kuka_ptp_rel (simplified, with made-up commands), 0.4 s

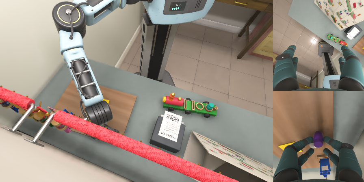R joints 88 61 -113 76 87 -79 57, 463 -474 822, -18 -20 -96, 75 -66 0, 25, tips 18 -21 130, 19 20 130, -19 21 130, -19 -20 130. L joints 140 12 -139 42 -35 108 -73, 539 205 1262, 0 0 -100, 0 -100 0, 112, tips 19 66 131, 19 -66 131, -19 -66 131, -19 66 131. Torso joints 685. Base. Camera 694 -369 1463, -49 14 -86, 23 97 3

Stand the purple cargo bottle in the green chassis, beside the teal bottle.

R: PTP_REL {A1 0.01, A2 0.21, A3 0.02, A4 0.21, A5 -0.07, A6 0.00, A7 0.01}
R: GRIP(28.1)
R: SET_thumb({thumb_x 0.0, thumb_y -3.8, thumb_z 1.1})
R: SET_index({index_x 0.0, index_y 4.8, index_z 1.3})
R: SET_middle({middle_x 0.0, middle_y -2.0, middle_z 1.0})
R: SET_ring({ring_x 0.0, ring_y 1.2, ring_z 0.9})
L: PTP_REL {A1 0.02, A2 -0.05, A3 0.01, A4 0.00, A5 0.01, A6 0.01, A7 0.04}
